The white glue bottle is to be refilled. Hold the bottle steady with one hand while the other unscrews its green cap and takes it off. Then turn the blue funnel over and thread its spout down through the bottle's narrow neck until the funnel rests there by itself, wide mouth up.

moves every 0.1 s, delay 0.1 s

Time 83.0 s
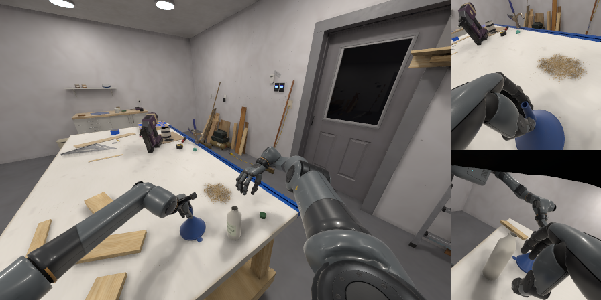C524 R523609389469586460426452453045t517516623i526577625m506577624r485578621e556558339 L461624370531594512536500407008t516466624i525439625m506443625r487448621e412573263

R490488499490512505500e517494495 Lt504482494m500508496
R490488499490513504500e519493494
R490488499490513504500 L500500500
R493492499493509503500
hold
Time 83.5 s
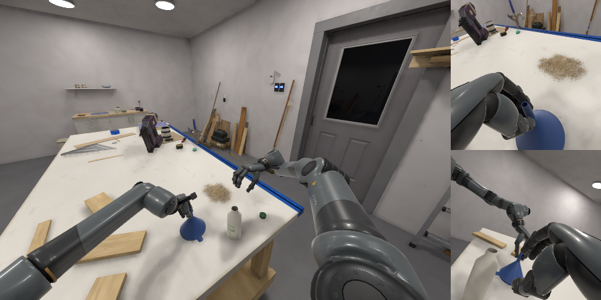C524 R517602388453575453422440482045t517516623i526577625m506577624r485578621e566555336 L461624370531594512536500407008t516466624i525439625m506443625r487448621e412573263

hold
R500500500
hold
hold
hold
hold
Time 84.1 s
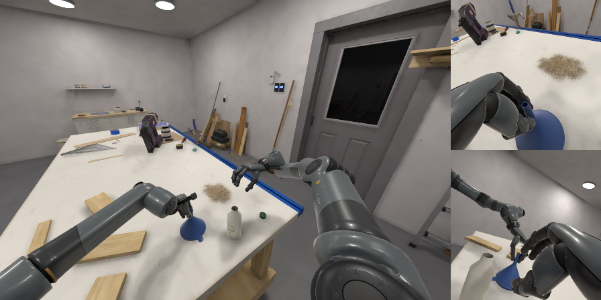C524 R516601388451573453422439486045t517516623i526577625m506577624r485578621e567554335 L461624370531594512536500407008t516466624i525439625m506443625r487448621e412573263

R500501500
hold
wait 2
R496494498496505502500 L500485499500500499500
R491489497492511503500 L499470499501499497500
R490487497490513504500 L496463500501497491500t504481493i499514495m500504498
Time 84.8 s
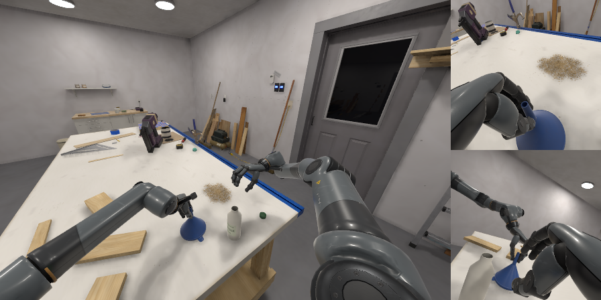C524 R515601388449572453422438489045t517516623i526577625m506577624r485578621e568554335 L462622370532594512536500407007t516465624i525438625m506446624r487448621e412572262

R491489496490513504500 L495465500501495484500t504482494m500502499
R491490497490513504500 L492477501501493480500t504481493
R490491497490512505500 L491488501502493478500i499515494
R491492496490512505500 L491494501502493477500t504480493i499516494
R491492496490513504500 L492494501502492477500
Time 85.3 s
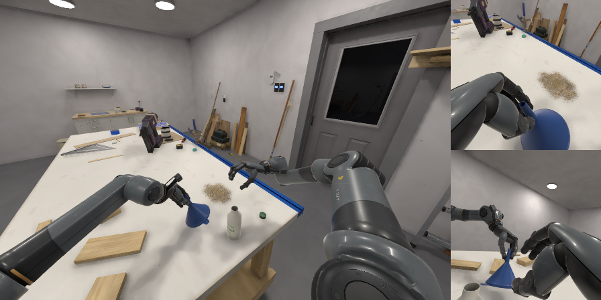C524 R510595386434559454428434519045t517516623i526577625m506577624r485578621e577547329 L459607371555581519543491410005t516464623i525438625m506448623r487448621e406573258

R492491495490513504500 L492494501502492477500t504480492i499517494m500501500
R492491495490513504500 L493494501502492477500
R492492495490513504500 L493494501502492477500t504479491i499518493e501526488
R491492495491512504500 L493494501502493478500
R491492495491512504500 L493495501502493478500t505478491i498519492
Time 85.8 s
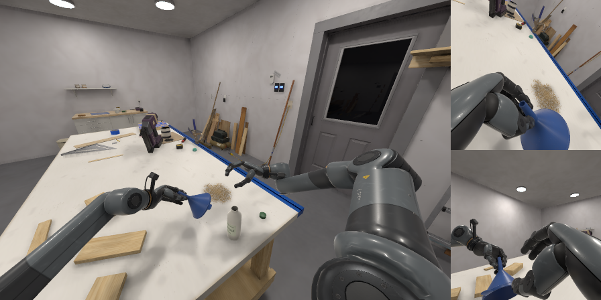C524 R505589384420545461440436548045t517516623i526577625m506577624r485578621e586543322 L456603372580551531549474417004t516464623i525437625m506448623r487448621e405585252

R492492495490513505500 L494495501502492477500
R492493494490513505500 L495495501502492477500t505478491i498520492
R492493493490513504500 L495495501502492477500
R492494493490512504500 L495495501502492477500
R492494493490512504500 L495495501502492477500
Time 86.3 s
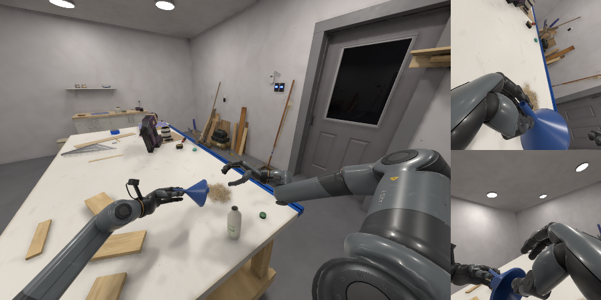C524 R500585382409533474459443572045t517516623i526577625m506577624r485578621e593539314 L454598373589513545546457422004t516463623i525438625m506448623r487448621e408597246

R492494493490512504500 L496495501502492477500
R493494493490513504500 L496495501502493478500
R493495493490513504500 L496494501502493478500e514516493
R492495493491512504500 L497494501502492477500e514515494
R492495493492511503500 L497495501502492477500
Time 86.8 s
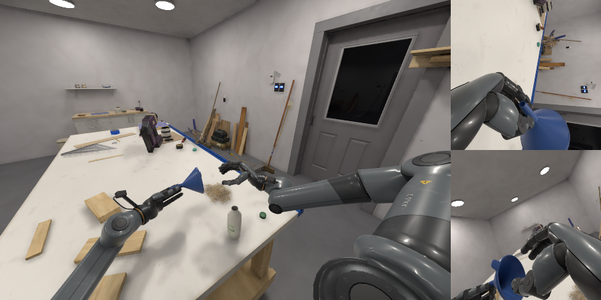C524 R496582379403522491482457588045t517516623i526577625m506577624r485578621e597537306 L451594374579476556535442426004t516463623i525438625m506448623r487448621e415607242

R493495493492510503500 L497495501502492479500
R494496494492509503500 L498496501501494482500
R495496495493507502500 L499496501501495485500
R497498498496504501500
L500499500500499497500
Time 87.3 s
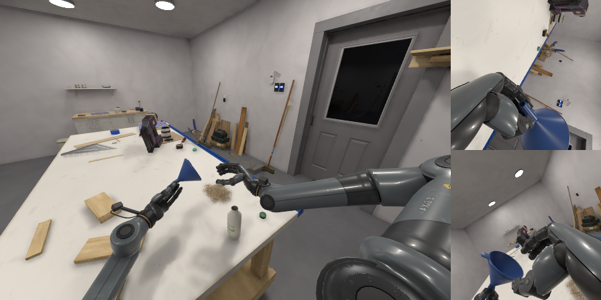C524 R492579376402517505500470595045t517516623i526577625m506577624r485578621e599536302 L449590375557449564521434428004t516463623i525438625m506448623r487448621e425615240

hold
hold
R488499501502499497500t500503500i500496499m500497500r500497500
R476498502503498493500t500505500i499494499m500495500r500494500 Lt506478491i498521492m500500501
R465499504504498491500
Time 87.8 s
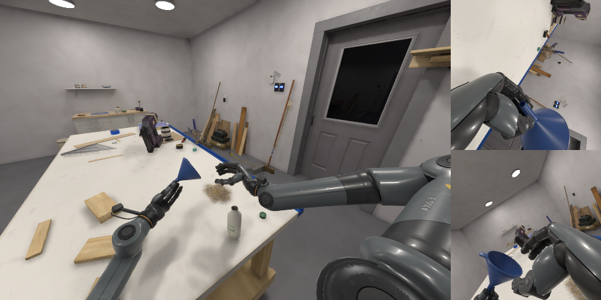C524 R490579376402518506500470595043t517517623i526577625m506576624r485577621e599536303 L449590375556447564520433428004t516463623i525438625m506448623r487448621e426615240

R460500504504498491500t500504500i500496500m500495500r501494500
R463502503503499494500t500503500i500497500m500495500r501494500
R471505502t500503500i500497500m500495500r501494500
R481505501500500499500t500504500i500497500m500495500r501494500
R488503500t500504500i500497500m500495500r501494500
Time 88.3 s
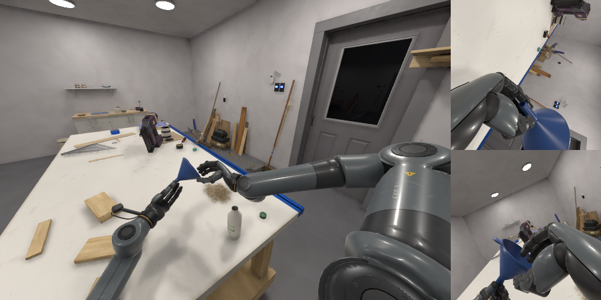C524 R472580377405530505494465593030t517522623i526570624m506568624r486568621e590536316 L449590375555447564520433428004t516463623i525437625m506448624r487448621e426615240

R494501500t500504500i500497500m500495500r501494500
Rt500504500i500497500m500495500r501494499
Rt500504500i500497500m500495500r501494499
Rt500504500i500497500m500495500r501494500
Rt500504500i500497500m500495500
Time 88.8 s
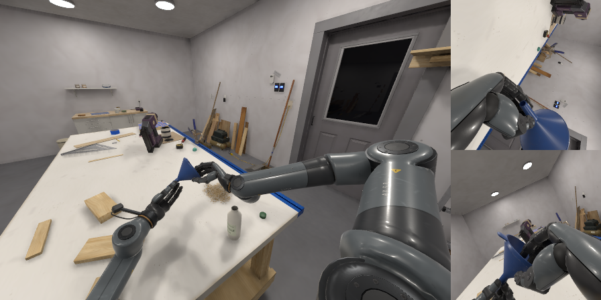C524 R468581377405530505493465593019t517528624i525565624m506561625r486559621e587536319 L449590375556447564520433428004t517463623i525437625m506448624r487448621e426615240

Rt500504500i500497500m500495500r500495500
Rt500505500i500497500m500495500r500498500 Li498522491m500498500
Rt499500500i500497500m500495500
Rt500499500i500496501r500500499
hold
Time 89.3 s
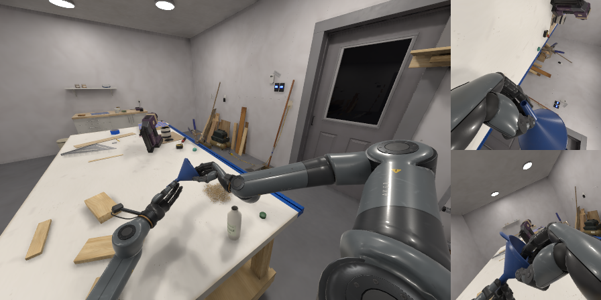C524 R468581377405530504493465593008t517532624i525561624m506553625r487555622e587536319 L449590375556447564520433428004t517463623i525437625m506448623r487448621e426615240

Ri500495500
Ri499493500
Rt500503500i500496500
Rt501510498i500496498m500497499
Rt502518495i499493496m500496498r500498499 Lt503483494i499517494m500499501
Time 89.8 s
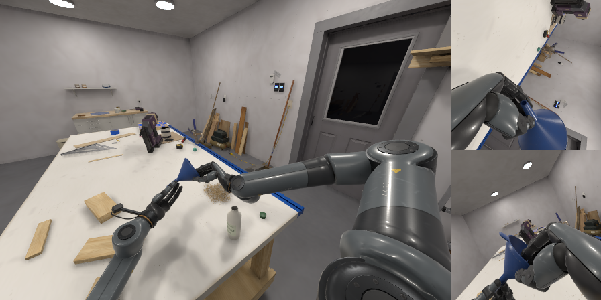C524 R468581377405530505493465593005t517531624i524554625m506551625r487555621e587536319 L449590375556447564520433428004t517463623i525437625m506448623r487448621e426615240

Rt501512497i500496498r500499499 Lt501494498i499506498
Rt501512496i500496498m500496498r500498499 Lt500501500i500499500m500499500r500499500
Rt501513496i500495498m500495498 Lt500501500i500499500m500498500r500498500
Rt501512496 Lt500502500i500498500m500497500r500497500
Lt500502500i500498500m500497500r500497500
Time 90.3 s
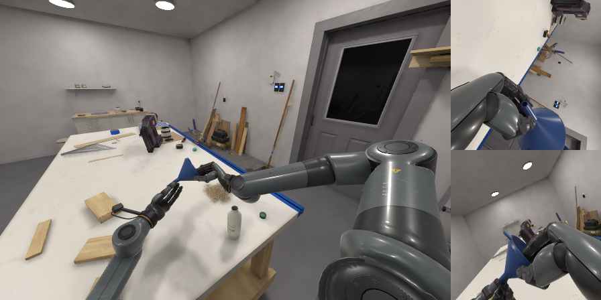C524 R468581377405530504493465593000t517536623i524552624m506550624r487555620e587536319 L449590375556447564520433428008t517465623i525435625m506447623r487447621e426615240

Ri499494498 Lt500505500i500495500m500492501r499493500
Lt500511500i501491499m500485501r499485500
Lt500515500i501487499m500482501r498481500
Lt500513500i501491499m500484500r499486500
Li500497500m500491500r499490500
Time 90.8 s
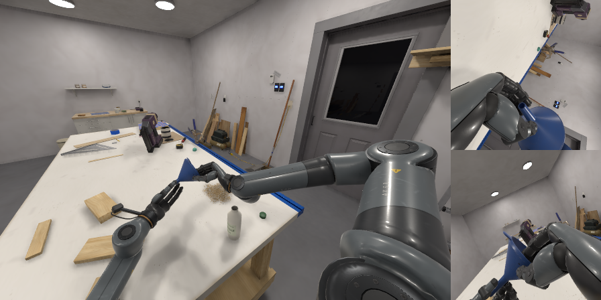C524 R468581377405530505493465593000t517536623i524552624m506550624r487554620e587536319 L449590375556447564520433428029t517475623i526426625m506432624r486433621e426615240

hold
hold
hold
L498501498
L489506491m500499501
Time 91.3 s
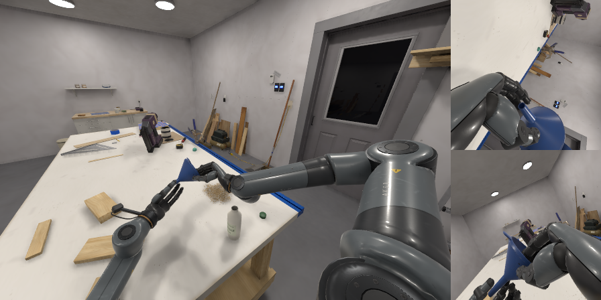C524 R468581377405530504493465593000t517536623i524552624m506550624r487554620e587536319 L449590375556447564520433428043t517483623i526423625m506424624r485423621e426615240

R501498500 L480512484501500502500
R509487502502499499500 L477515476502501507500
R518475504504497498500 L482514473503503513500
R527475500509493494500 L495507477504505518500e485502482
R531483495514490490500 L508501483505506521500e481496489
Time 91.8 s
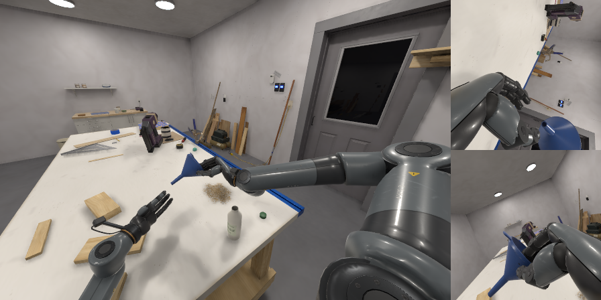C524 R474574379405532503489461591000t517536623i524552624m506550624r487554620e591535314 L440597365564454561527438426044t517483623i526423625m506423625r485423621e424619231

R529491493515489489500t501512496i499493497m500495498 L513498488505506520500
R524496492514490489500t501514495i499492496m500494497e515504478 L512498490504505518500
R521497491514490490500t501517494i499490496e511502482 L511498490504504518500
R520495490515489490500m500494497e507496484 L511497489504505518500
R522497488515488489500e504491485 L512497488504505519500
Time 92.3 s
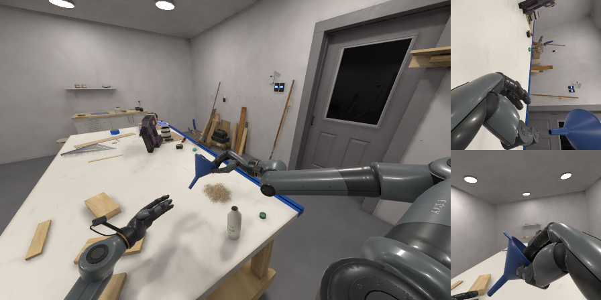C524 R488571375414550497464443574000t517536623i524552624m506549624r487554620e600536301 L447597358582476552539457419044t517483623i526423625m506423625r485423621e415617227

R523496487516487488500 L513497488505505521500
R525496487517487487500 L514497487505506522500
R526497486517486487500 L515496487505506522500
R526496486517486487500 L515496487505506522500
R526496486518486487500 L515496487504506522500
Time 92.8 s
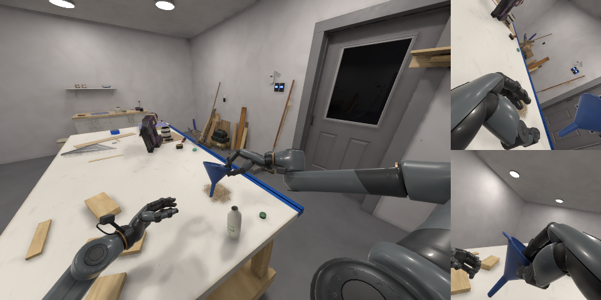C524 R502570368428569498437436543000t517536623i524552624m506549624r487554620e602531292 L455597351590507542543481412044t517483623i526423625m506423625r485423621e406611225

R526497486518486487500 L515497487504506521500
R526501487517486487500 L513497489504505518500
R523507488515487488500 L511498491503504514500
R516513492510491492500e501500495 L506498495502502508500
R508515496506495496500
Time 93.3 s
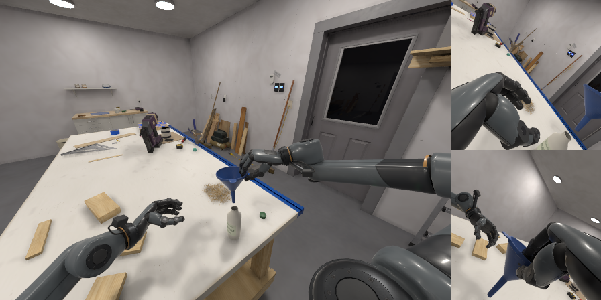C523 R516572362445583507417444508000t517536623i524552624m506549624r487554620e602526284 L461597345587533536538500408044t517483623i526423625m506423625r485423621e398603225

R503510498t501514495i499493497
R500504499t501511496i500494497m500495497r500500501
R500500500500499500500
Rt501512496r500499500
Rr500498499
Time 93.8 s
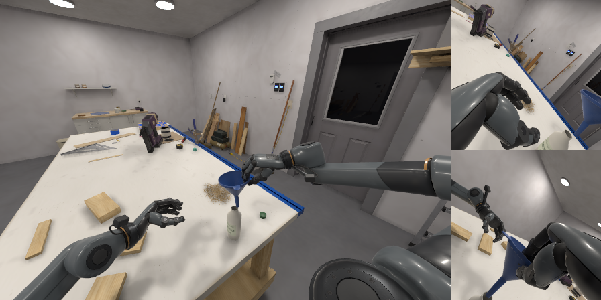C524 R517576362446584508416446503000t517536623i524552624m506549624r487555621e603526284 L462596345587534536538501408044t517483623i526423625m506423625r485423621e397602225

hold
R500501499501500502500
R501503499502500504500
R503505498503500506500
R503506498504500507500
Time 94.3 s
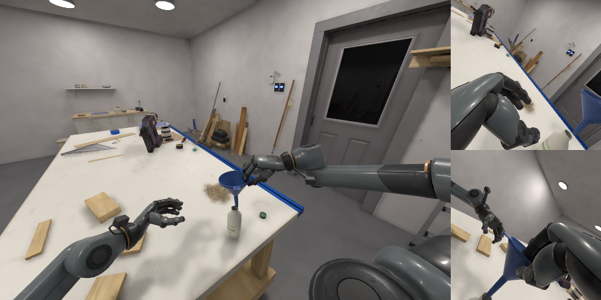C524 R518577361443582509418443502000t517536623i524552624m506549624r487554621e603527284 L462596345587534536538501408044t517483623i526423625m506423625r485423621e397602225

R503505499504500506500
R502506499503500505500
R501511499
R500517499
R500521500
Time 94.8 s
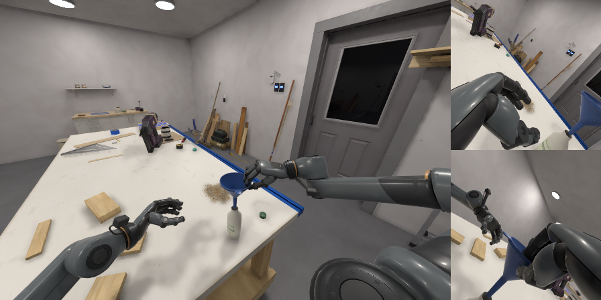C524 R518581361436576513424436499000t517536623i524552624m506549624r487554621e604529284 L462596345587534536538501408044t517483623i526423625m506423625r485423621e397602225

R500521500
R500520500
R500519500
R500516500
R501512499
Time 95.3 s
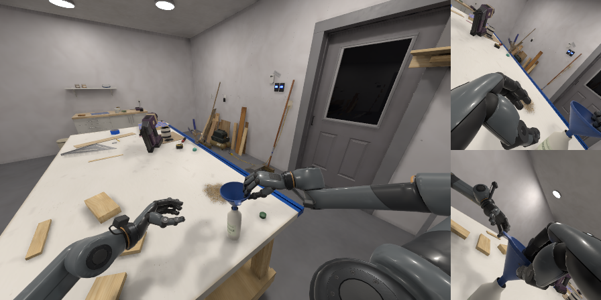C524 R518592361436576513424435499000t517536623i524552624m506549624r487554621e603530288 L462596345587534536538501408044t517483623i526423625m506423625r485423621e397602225

R500507499
hold
hold
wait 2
Rt500509497i500496498m500496498r500499500
Rt500503499i500499499m500499499
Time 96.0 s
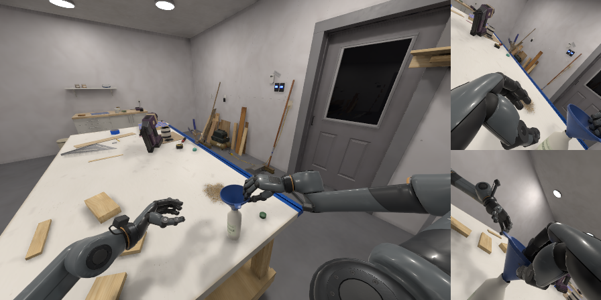C524 R518594361436576513423436499000t517536623i524552624m506549624r487554621e603531289 L462596345587534536538501408044t517483623i526423625m506423625r485423621e397602225

Rt500499500i500501500m500501500r500501500
Rt500499500i500501500m500501500r500502500
Rt500498500i500502500m500502500r500503500
Rt500498500i500502500m500502500r500503500
Rt500494500i501507500m500507500r499507500
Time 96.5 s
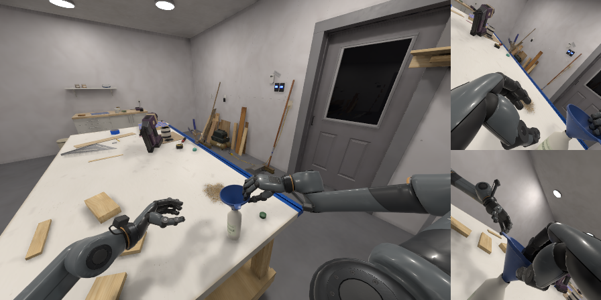C524 R518594361436576513423436499003t517534623i524554624m506552624r487556621e603531289 L462596345587534536538501408044t517483623i526423625m506423625r485423621e397602225

Rt500489500i501512501m500516500r499510500
Rt500488500i501514501m500516500r499513500
Rt500493500i501511501m500513500
Rt500498500
hold
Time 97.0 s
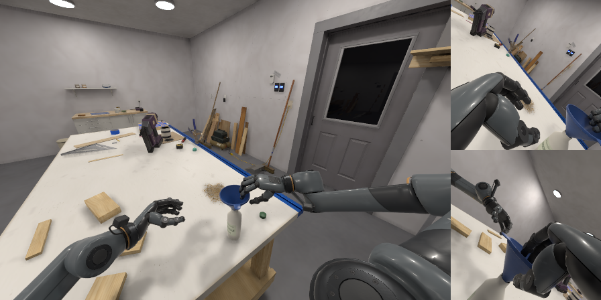C524 R518594361436576513423436499031t517522623i526570625m506569624r485570621e603531289 L462596345587534536538501408044t517483623i526423625m506423625r485423621e397602225

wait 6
R501499500
R507492498
R515483496
R521475494
R526471493e503494475
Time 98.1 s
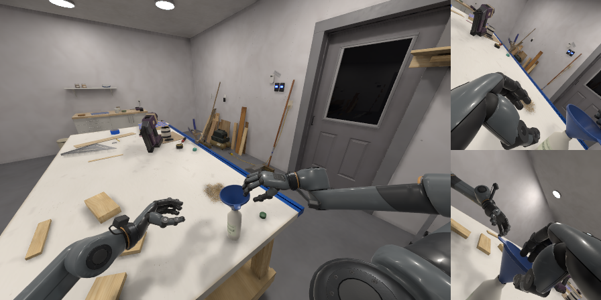C524 R523589360436576513423436499032t517522623i526571625m506571624r485571621e604529286 L462596345587534536538501408044t517483623i526423625m506423625r485423621e397602225

R528470493
R528472494
R524476495500500500500
R518481495
R510488497
